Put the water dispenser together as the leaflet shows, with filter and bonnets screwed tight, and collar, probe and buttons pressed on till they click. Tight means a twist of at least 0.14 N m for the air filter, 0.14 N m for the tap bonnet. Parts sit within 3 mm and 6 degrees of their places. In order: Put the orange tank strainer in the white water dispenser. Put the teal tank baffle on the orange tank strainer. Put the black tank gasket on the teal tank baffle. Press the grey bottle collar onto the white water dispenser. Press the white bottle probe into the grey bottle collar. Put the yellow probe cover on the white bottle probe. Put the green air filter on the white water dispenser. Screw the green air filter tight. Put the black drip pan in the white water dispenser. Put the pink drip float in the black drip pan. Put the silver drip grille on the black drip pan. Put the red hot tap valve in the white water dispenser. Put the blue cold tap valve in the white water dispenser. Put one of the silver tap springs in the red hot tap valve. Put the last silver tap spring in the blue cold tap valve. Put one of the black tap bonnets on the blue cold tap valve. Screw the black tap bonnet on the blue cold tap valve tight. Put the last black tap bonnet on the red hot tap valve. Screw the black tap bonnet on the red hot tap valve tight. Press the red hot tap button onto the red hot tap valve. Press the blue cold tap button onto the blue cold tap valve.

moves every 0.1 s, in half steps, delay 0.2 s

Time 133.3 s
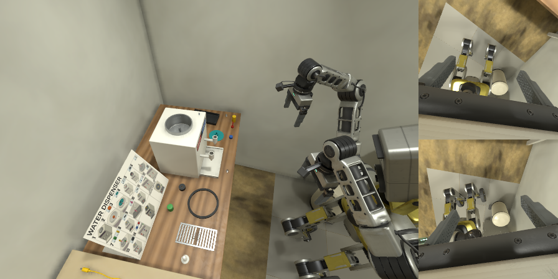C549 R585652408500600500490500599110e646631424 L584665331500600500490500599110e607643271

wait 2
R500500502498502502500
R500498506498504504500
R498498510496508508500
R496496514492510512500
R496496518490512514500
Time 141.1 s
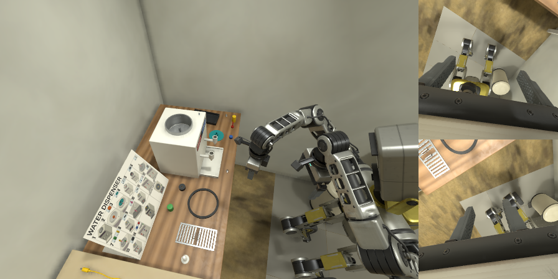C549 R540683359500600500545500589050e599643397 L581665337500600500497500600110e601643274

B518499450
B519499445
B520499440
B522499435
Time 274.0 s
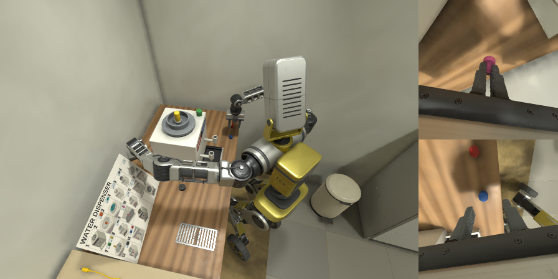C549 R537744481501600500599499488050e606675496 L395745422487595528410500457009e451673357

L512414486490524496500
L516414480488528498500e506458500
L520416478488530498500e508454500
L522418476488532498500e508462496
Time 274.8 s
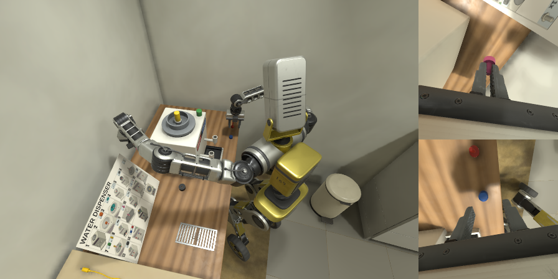C549 R537744481501600500599499488050e606674496 L402707415499599515400500497009e454656357

L534424470488542502500
L536426470488544502500
L538426470488548504500
L542428472490550504500
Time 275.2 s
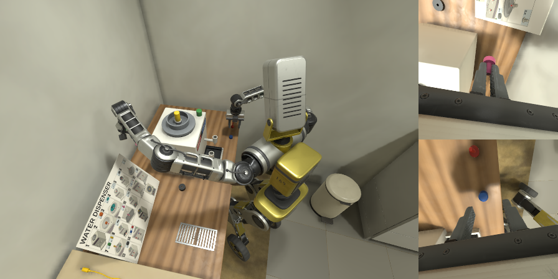C549 R537744481501600499599499488050e606675496 L409690409501600506404499527009e456649353

L546430474490552506500e518466476
L548434480490554506500
L550436484492554506500
L552444490494554508500
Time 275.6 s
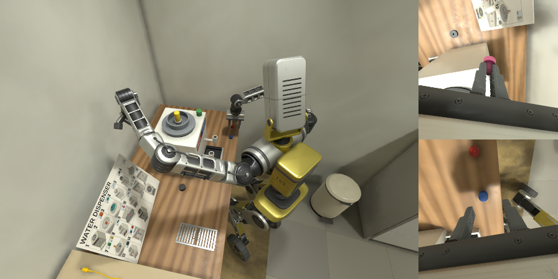C549 R537744481501600499599499488050e606675496 L418674402498600498421499562009e459642348

L550460492494554506500
L534518482498548498500
L516582468504544488500
L506616466506542480500e482568434
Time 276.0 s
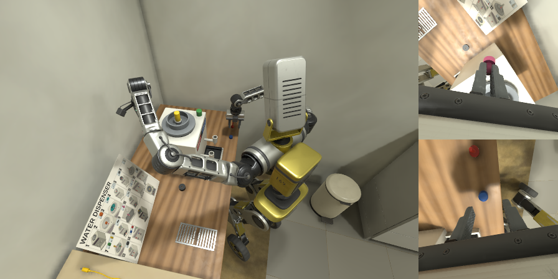C549 R537744481501600500599499488050e606675496 L429662400490599495454500589009e462638343

L510620472504542480500e488564446
L514618478502542482500e492562456
L514620478502540482500e494558464
L512620476500540482500e496548474
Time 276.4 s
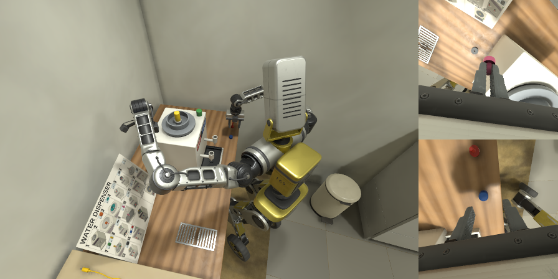C549 R537744481501600500599499488050e606675496 L432684393501600500486500599009e459651330

L512618478498540484500
L512618480498540484500
L512618480496538484500
L510618480496538486500
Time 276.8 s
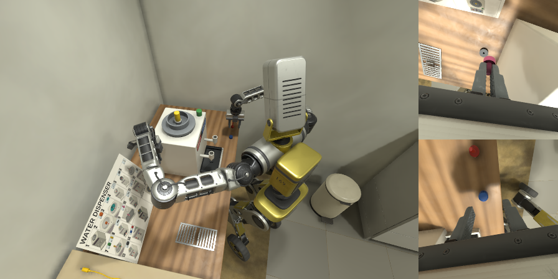C549 R537744481501600500599499488050e606675496 L435710388514599497517500599009e458662324

L508618480494538488500e490532516
L508618482494538488500e486536528
L506616484494536488500
L502596490494530492500
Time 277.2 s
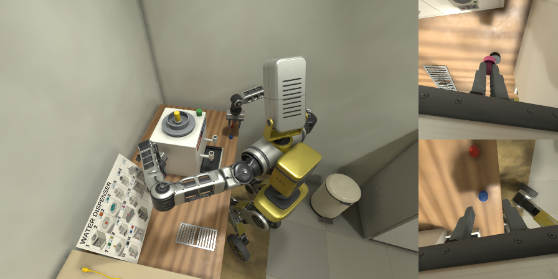C549 R537744481501600500599499488050e606675496 L438737384523597488545500589009e456669327

L500570494496522496500
L500536498498512498500e496518514
L500510498
L500500500
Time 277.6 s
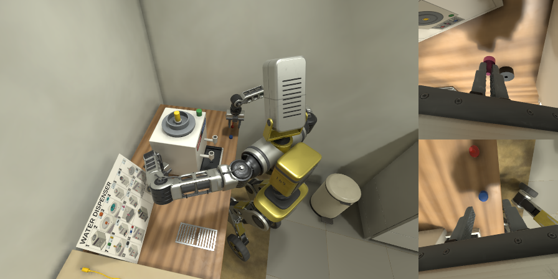C549 R537744481501600500599499488050e606674496 L438758381526594478565500576009e453675335

hold
hold
hold
L500502500
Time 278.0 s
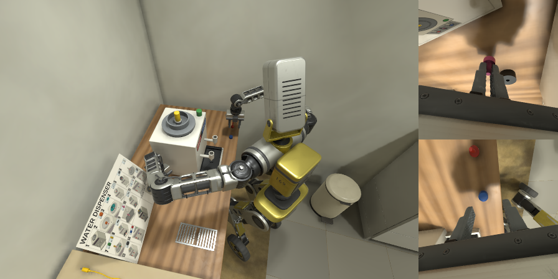C549 R537744481501600500599499488050e606675496 L439760381526594477566500575009e453676335

L500506500
L500510500
L500512500
L500512500
L500510500
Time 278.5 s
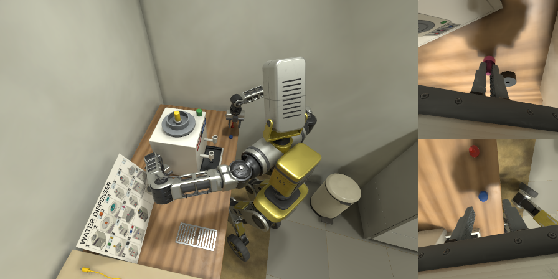C549 R537744481501600500599499488050e606675496 L439761381526594477566500575009e453677336

L500510500
L500512500500500498500
L500508500
hold
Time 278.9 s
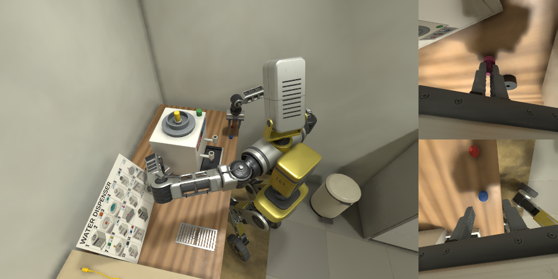C549 R537744481501600500599499488050e606675496 L439764381526594477566500575009e452678337

L500500500
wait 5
R508478490 L500500500498500500522
R518450478
R526426468500500502500
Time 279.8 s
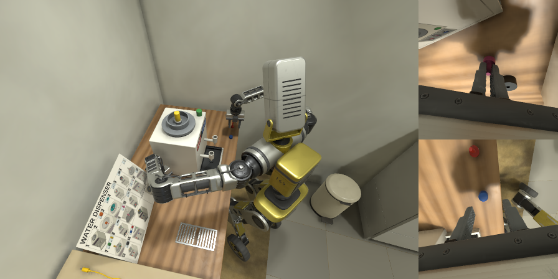C549 R538743481501600499599499488050e606675496 L439764381527594477566500575009e452678337

R530412462 L500498500
R534404458 L500482500
R534402456 L500460500
R534402456e520450490 L502432492502504502500
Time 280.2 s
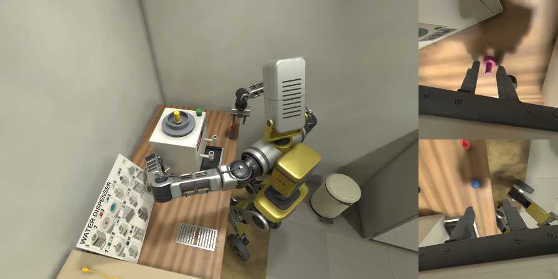C549 R543726473500600500599500488050e611668496 L439763381527593476566500575031e452678337

R534406458500500498500e516448488 L504408488502508504519
R530422466e512460488 L502390490502510504500
R520444474 L496382498504512504500
R510470486 L490382508506510506500
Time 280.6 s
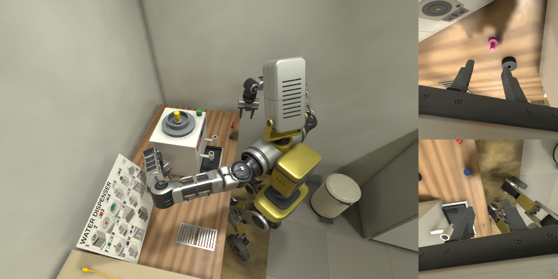C549 R551705464500600500599500488050e616658494 L439746380524594477569500573050e454674331

L484382518506508506500
L480382530508504508500
L478384538510500510500e496458528
R500500500 L478386544512498510500
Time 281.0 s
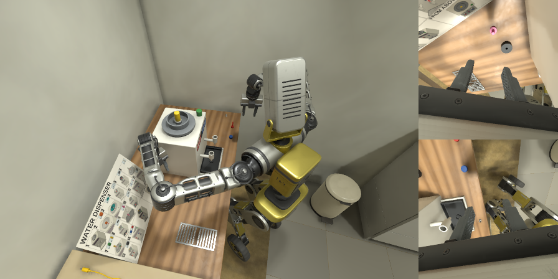C549 R553700461501600500599499488050e617654493 L436720382517597481573500568050e456669326

L478390552512494512500
L482394562514490514500
L488400566516488516500
L500422560512490514500
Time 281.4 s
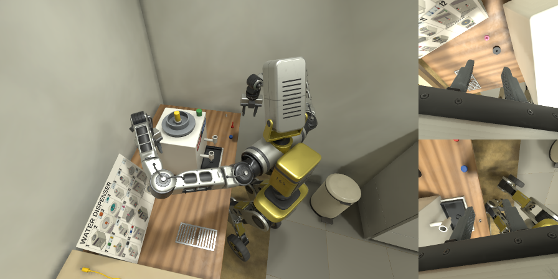C549 R553700461501600500599499488050e617654493 L431695392509599490571500570050e455660333

L510448548510492510500e506466530
L508476528506496506500
hold
hold
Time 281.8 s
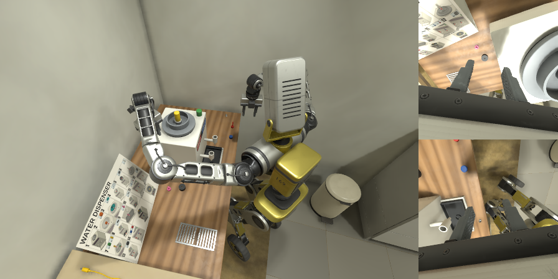C549 R553700461501600500599499488050e617654493 L432680404500600499566500575050e456652342

hold
L500500500
B500500506
B500500517
B500500530
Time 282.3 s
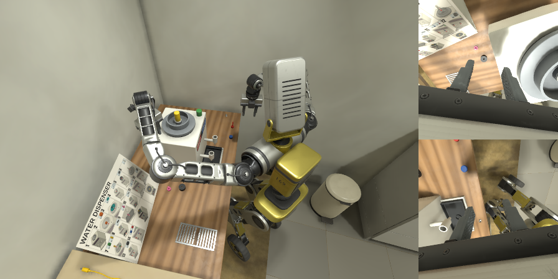C549 R553700461501600500599499488050e617654493 L432680405500600500566500575050e456651342

B500500541
R498500498 L500500498500498500500 B500500551
L500500498 B500500559
B500500566
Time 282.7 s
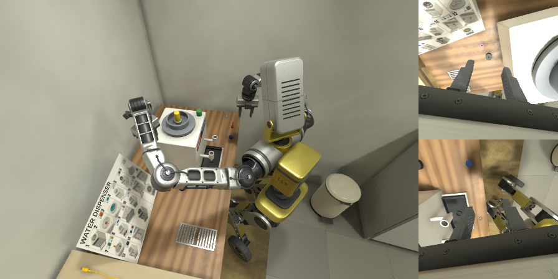C549 R546700459501600500600499497050e607654496 L430680393500600500559500580050e460651332

L500500498 B500500571
B500500575
B500500575
B500500574
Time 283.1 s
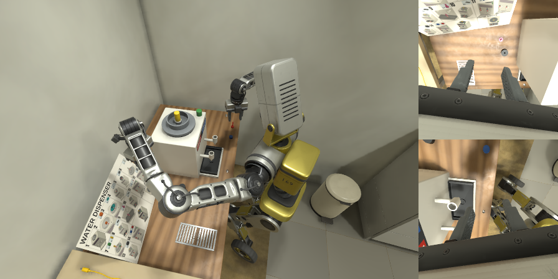C549 R530700451501600500599499517050e583654499 L430680363500600500541500591050e471651310

B500500571
B500500566
B500500558
B500500550
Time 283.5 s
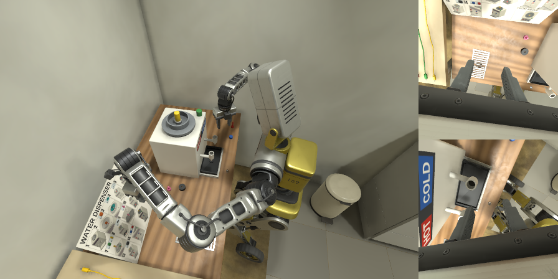C549 R514700439501600500592499539050e554654497 L437680330500600500520500598050e489651287

B500500540
L498500502 B500500529
R500500502 B500500517
L498500504 B498500506
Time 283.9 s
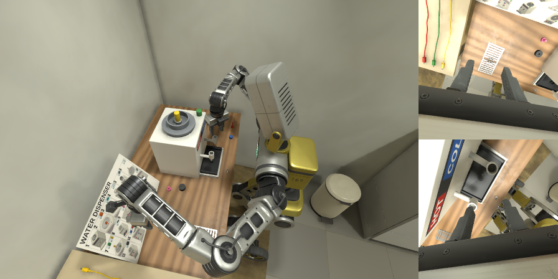C549 R505700428501600500585499553050e536654492 L446680308500600500504500600050e504651275

B489500500
B474500499
B459500500
B449500500
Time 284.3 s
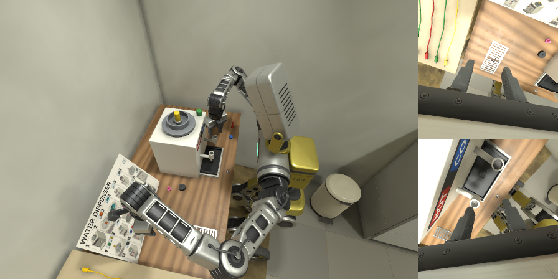C549 R505700426501600500583499555050e534654491 L449680305500600500501500600050e509651273

B446500499
B450500499
B459500499
B472500500
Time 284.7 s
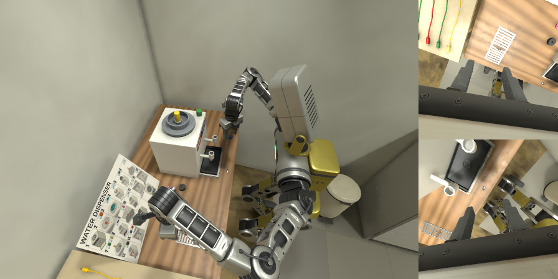C549 R526700422501600500583499555050e555654487 L470680301500600500501500600050e529651269

B488500500
hold
hold
R494510526500510500500 L488518520500502506481 B499500500
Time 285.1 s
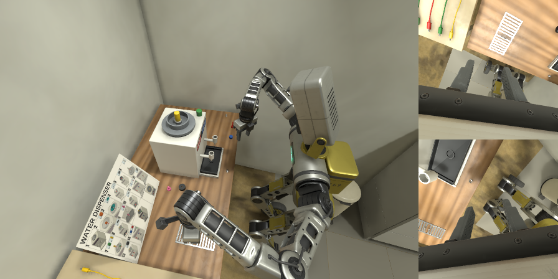C549 R540699420500600500584500555050e568654485 L484679298500600500501500600050e542651266

R492522556500520500500 L478536542500506512500
R486534586500530500500 L466556564500508516500
R478542606500538500500 L454568578502510522500
R476546612500540500500 L450574584502512524500
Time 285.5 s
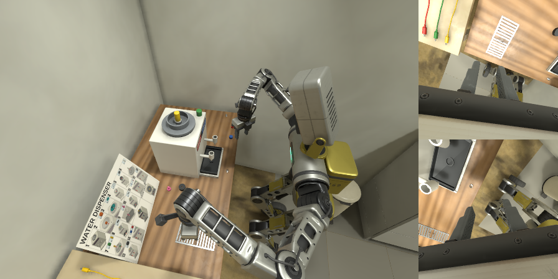C549 R538702426501600500587499548050e572657488 L481684303496600500503500600031e541652267

R478544612502540500500 L452570586504512524500
R478544612502540500500e556522522 L452570586504510524500
R478544614502540500500 L450572586504510524500
R476542614502540502500 L452572586504512524500e464516542
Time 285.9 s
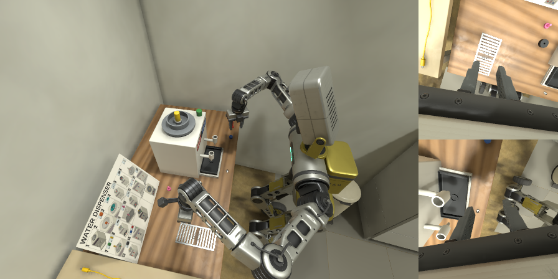C549 R533711450501600500598499521050e586666497 L470699321479598502511500599031e535656272

R478544610500540500500 L452570588504512524500
R482536590500534500500 L450570588506510524500
R486526566502524502500 L450572586506510524500
R490512536502512502500 L452572586506512524500
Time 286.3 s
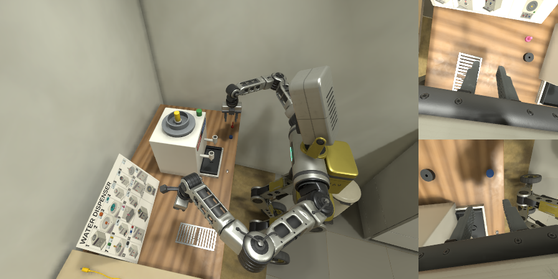C549 R529721474501600499599499490050e595670500 L460715340463593507519501598031e526660281

R496504512 L452570586508512524500
L452572584508510524500
L454574582508510524500
L456578580508512524500
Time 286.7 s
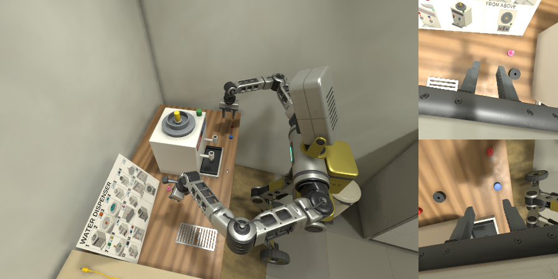C549 R527725484501600500598499478050e596672501 L449731359449585515527500596031e519669294

L458578576508512522500
L468568560506508520500
L478554540504506516500
L488530518
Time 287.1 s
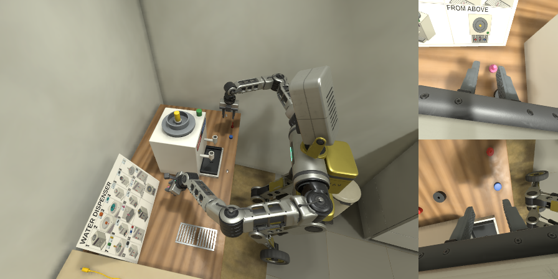C549 R527725484501600500598499479050e596672501 L439748377437574524535500594031e515682310

hold
L498498500502500502500
hold
L500500500500500500500
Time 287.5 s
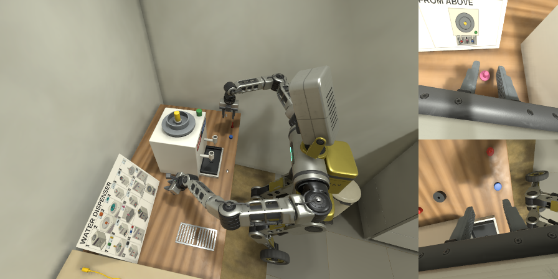C549 R527725484501600500598499479050e596672501 L437756382433569527538500593031e515689316

L500502500
L498510500
L498522500
L500528500
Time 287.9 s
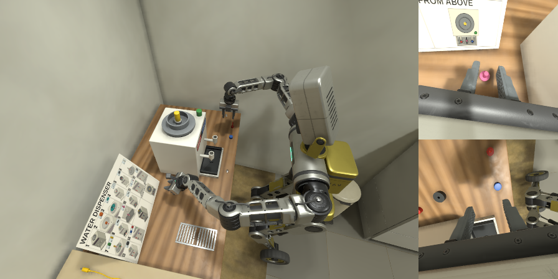C549 R527725484501600500598499479050e596672501 L436756382433569528538500593031e515689316

L500526498
L500520500
L500516500
L500508500
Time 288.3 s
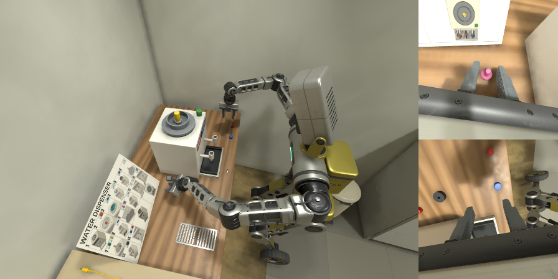C549 R527725484501600500598499479050e596672501 L436761382433569527538500593031e516692318

hold
hold
L500500500500500500469
hold
hold
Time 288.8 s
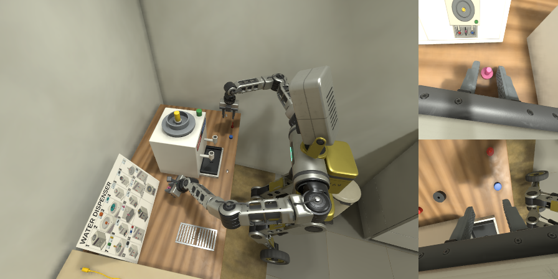C549 R527725484501600500598499479050e596672501 L436763382433569528538500593031e516694318

hold
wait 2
L500484500
L506468500
L536450496500504498500
